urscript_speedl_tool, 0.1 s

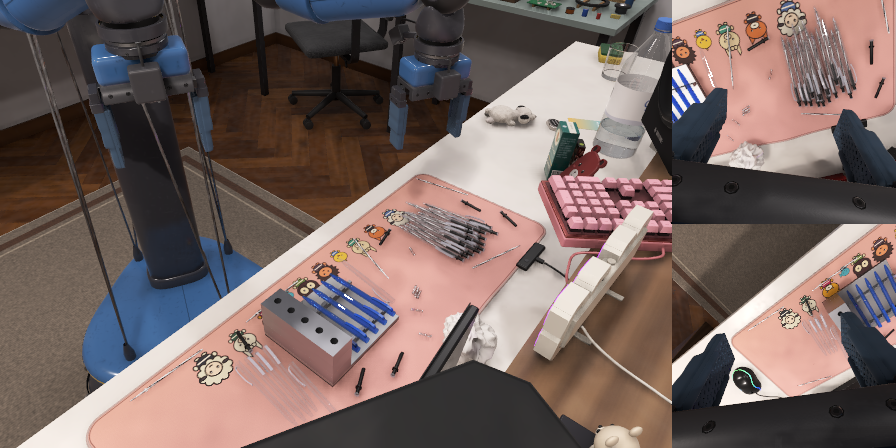R -209 320 528, 0 100 0, 93 0 37, 94. L 147 400 705, 0 100 0, 93 0 37, 94. Base. Camera 1375, 0 64 77, 100 -1 0

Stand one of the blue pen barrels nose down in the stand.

speedl(in_tool([0.000, 0.000, 0.000, 0.00, 0.00, 0.00]), a=5) # right
rq_move(0) # right
speedl(in_tool([0.000, 0.000, 0.000, 0.00, 0.00, 0.00]), a=5) # left
rq_move(0) # left
set_base([0.081, -0.008, 0.22])
